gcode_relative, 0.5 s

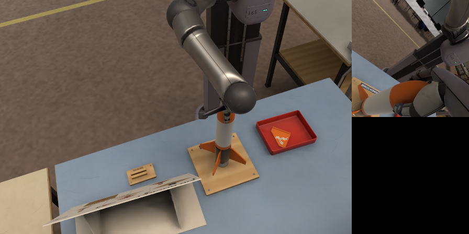R 489 -233 1072, 0 0 -100, -99 17 0, 41, tips 13 13 105, 18 65 106, 4 67 106, -10 60 102. Base. Camera 994 -426 1780, -60 6 -80, 21 97 -8

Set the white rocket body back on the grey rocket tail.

G91 G1 X-1.2 Y-1.3 Z-3.2 A0.0 B0.1 C-7.0 S26.3
